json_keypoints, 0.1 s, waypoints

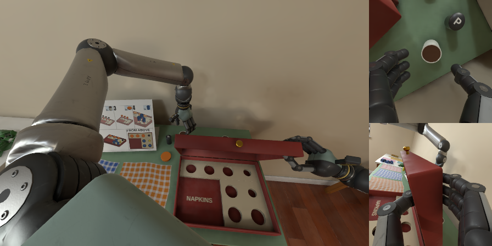R 528 -128 290, -12 98 14, 91 5 40, 28, tips 0 -24 144, 23 22 146, 0 22 147, -23 22 147. L 551 313 127, -1 0 -100, 24 97 0, 74, tips 0 47 145, 23 -45 147, 0 -45 147, -23 -45 147. Base. Head 32 46. Camera 124 42 681, 59 37 -72, 52 -85 0
{"right": {"points": [542.9, -246.1, 272.4, 506.6, -129.5, 280.1, 550.2, -127.0, 299.4], "thumb": [0.0, -23.7, 144.3], "index": [23.0, 21.8, 146.3], "middle": [0.0, 21.8, 146.5], "ring": [-23.0, 21.9, 146.5]}, "left": {"points": [552.4, 312.5, 247.2, 562.9, 358.7, 127.2, 539.8, 267.2, 127.1], "thumb": [0.0, 46.7, 145.1], "index": [23.0, -45.3, 146.6], "middle": [0.0, -45.3, 146.6], "ring": [-23.0, -45.3, 146.5]}, "base": [0.0, 0.0, 0.000], "head": [0.551, 0.799]}

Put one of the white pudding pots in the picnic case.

{"right": {"points": [543.7, -246.0, 272.4, 508.0, -129.4, 280.4, 550.3, -126.9, 299.0], "thumb": [0.0, -23.1, 144.0], "index": [23.0, 20.6, 146.1], "middle": [0.0, 20.5, 146.3], "ring": [-23.0, 21.4, 146.1]}, "left": {"points": [552.1, 312.7, 236.9, 561.8, 356.0, 117.0, 540.2, 270.4, 116.8], "thumb": [0.0, 43.2, 145.1], "index": [23.0, -42.3, 146.5], "middle": [0.0, -42.3, 146.5], "ring": [-23.0, -42.3, 146.5]}, "base": [0.2, 0.0, 0.000], "head": [0.548, 0.798]}
